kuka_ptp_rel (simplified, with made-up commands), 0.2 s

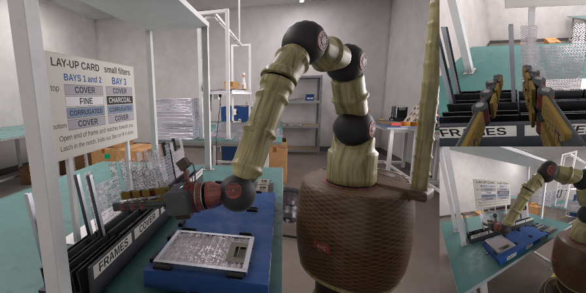R joints -1 23 48 80 -119 65 -26, 757 -201 899, 61 -78 -15, -78 -62 0, 31. Torso joints 109. Base. Camera 1003 461 1152, -63 -76 -17, -77 64 -2

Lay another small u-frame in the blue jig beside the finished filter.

PTP_REL {A1 1.04, A2 1.25, A3 -0.55, A4 -1.38, A5 -0.73, A6 -0.81, A7 -0.39}
